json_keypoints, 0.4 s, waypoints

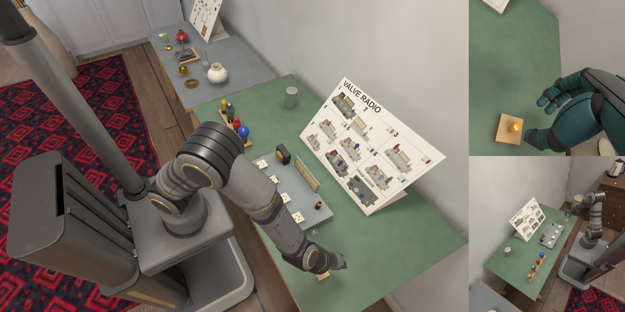R 371 -304 92, 0 0 -100, 90 -44 0, 29, tips 13 18 104, 20 60 105, 5 61 105. Base. Camera 107 -347 835, 22 55 -81, 90 -43 -5
{"arm": {"points": [371.7, -304.2, 212.2, 349.0, -293.0, 92.3, 393.4, -314.8, 92.1], "thumb": [12.7, 18.4, 104.5], "index": [20.3, 60.4, 105.4], "middle": [5.2, 60.6, 105.1]}, "base": [0.0, 0.0, 0.000]}

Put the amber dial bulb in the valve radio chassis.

{"arm": {"points": [374.4, -309.8, 167.7, 352.8, -299.0, 47.6, 397.4, -321.4, 47.9], "thumb": [12.7, 18.1, 104.5], "index": [20.3, 60.6, 105.7], "middle": [5.2, 61.0, 105.4]}}
